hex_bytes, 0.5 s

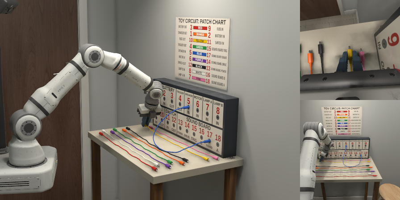R -20 561 2117, -22 87 45, 90 1 44, 11. Base. Camera 592, 0 20 98, 100 -1 0

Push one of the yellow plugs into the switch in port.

9307793325D7806BB7FF5800800800
